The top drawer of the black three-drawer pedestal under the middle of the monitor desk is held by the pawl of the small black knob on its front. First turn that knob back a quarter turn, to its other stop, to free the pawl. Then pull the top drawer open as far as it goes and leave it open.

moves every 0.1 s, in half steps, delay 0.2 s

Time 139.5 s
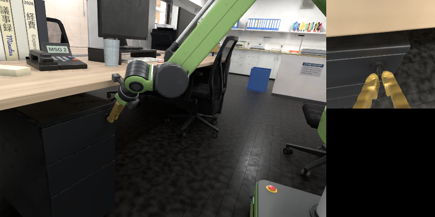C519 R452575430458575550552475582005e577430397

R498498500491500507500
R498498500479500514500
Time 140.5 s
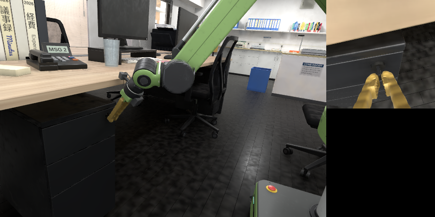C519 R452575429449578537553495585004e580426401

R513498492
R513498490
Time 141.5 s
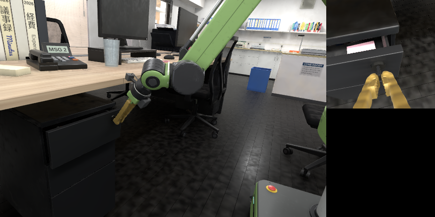C519 R462575423451579536553495585004e584421398

R588498444495502493500
R594498441495500491500
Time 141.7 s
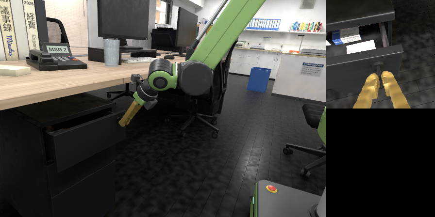C519 R469575419452580535553495585004e587418395

R594498439495500491500
R596498439495500491500
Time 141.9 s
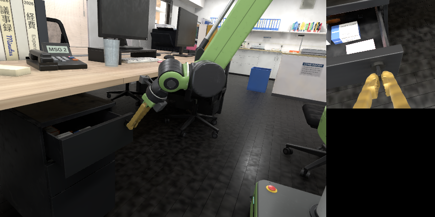C519 R479575413453582534554495584004e590415393

R594498439495500493500
R594498439495500493500
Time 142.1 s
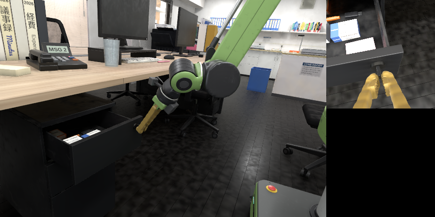C519 R488575407456583533553495584004e593412390

R594498439495500493500
R590498442495500491500
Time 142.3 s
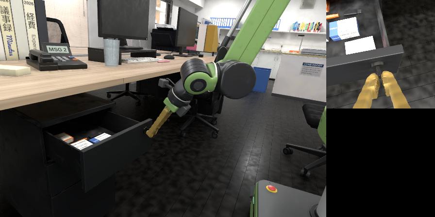C519 R498575401457585532553495584004e597409386

R582496446495500493500
R575496451495502493500
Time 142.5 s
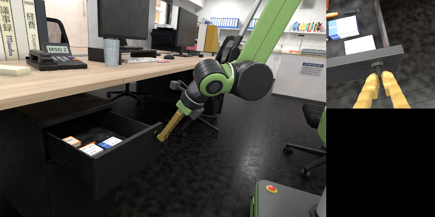C519 R508575394460586530553495585004e600407383

R564496459
R556498463497500494500
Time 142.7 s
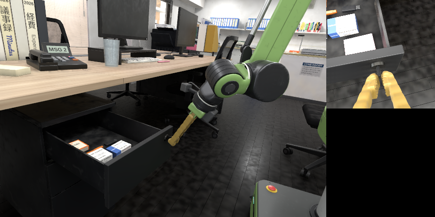C519 R516575389462588529553495585004e603405381

R545498471
R536496478498500496500
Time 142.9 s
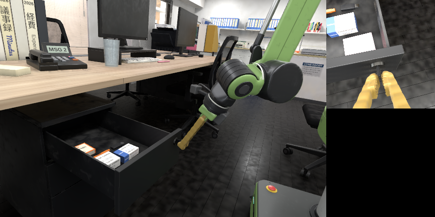C519 R522575385463588529554495584004e605404379

R524498485
R515498490
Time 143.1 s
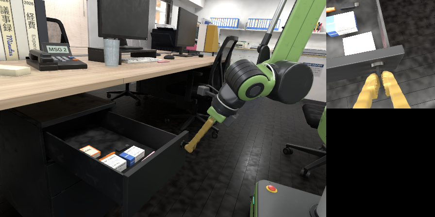C519 R527575383464589528553495584004e606403377

R507498495500500498500
hold
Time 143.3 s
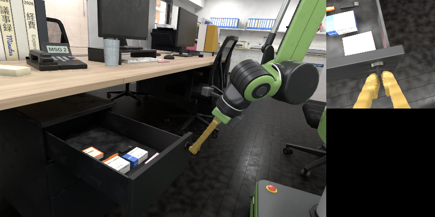C519 R528575381465589528553495584004e607403377

hold
R502498500500500500500
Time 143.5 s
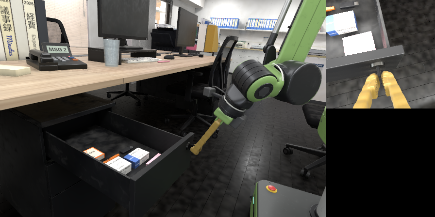C519 R529575381465590528553495584004e607403377

hold
hold
hold
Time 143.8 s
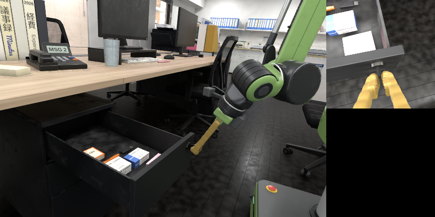C519 R529575381465590528553495584004e607403377

R502498500500500500510
hold
hold
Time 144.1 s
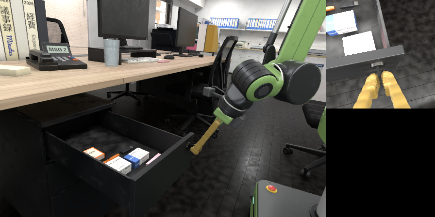C519 R529575381465590528553495584004e607403377

hold
hold
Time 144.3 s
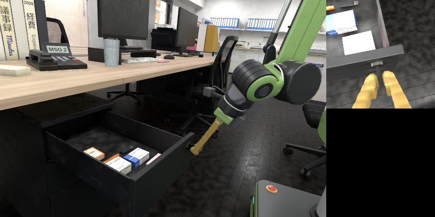C519 R529575381465590528553495584016e607403377

hold
R500496498500500502540
R502490498500500502540
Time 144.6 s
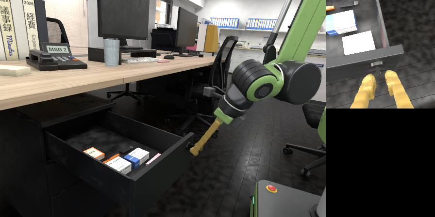C519 R529575381465590527553495584016e607403377

R506482497502500502537
R507472495505500506500
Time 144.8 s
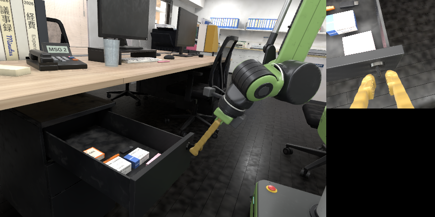C519 R529575381465589528553495584024e608402377

R509462493505500509500
R509448493507500511500
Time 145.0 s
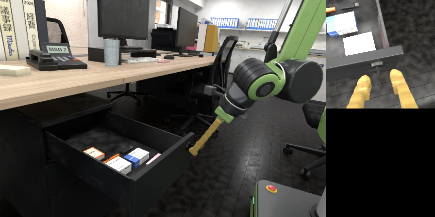C519 R530573381464589528553495584041e610400377

R507438495510500513500
R506436495510500515500
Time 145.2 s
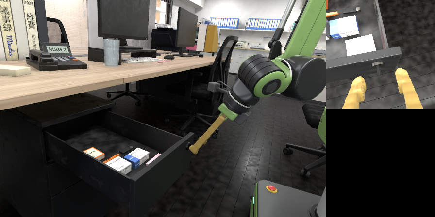C519 R531569380461587530554495584057e615398377

R506436495510500517500
R506442497510500515500
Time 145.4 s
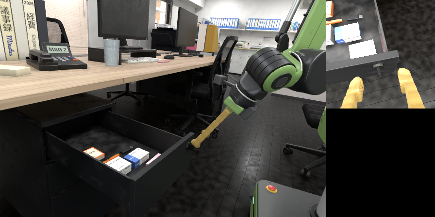C519 R531562380457584533554494584057e621394377

R504452498507500511500
R502468500505500507500
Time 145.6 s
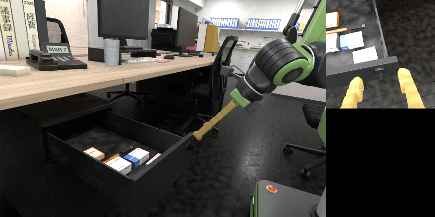C519 R532557379453581535554495584057e624393377

R502480500503500506500
hold
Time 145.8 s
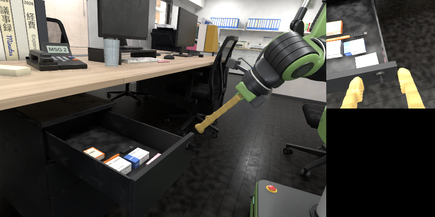C519 R532552379450578537554495584057e628390377

R502496498
hold
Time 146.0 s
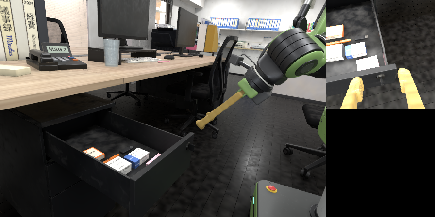C519 R532550379448577538555495584057e630389378

hold
hold
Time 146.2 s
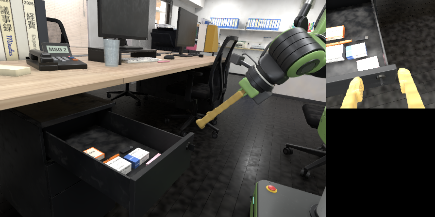C519 R532550379448577538555495584057e630390378

hold
hold
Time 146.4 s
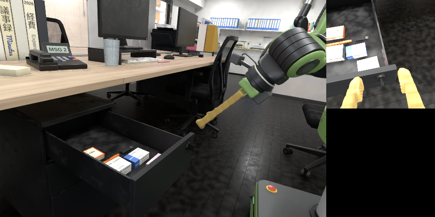C519 R532550379448577538555495584057e630390378

hold
hold
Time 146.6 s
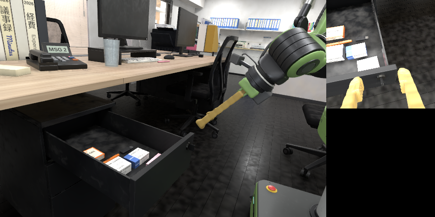C519 R532550379448577538555495584057e630390378

hold
hold
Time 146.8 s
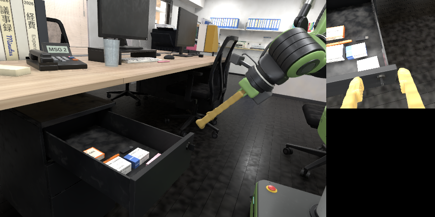C519 R532550379448577538555495584057e630390378

done
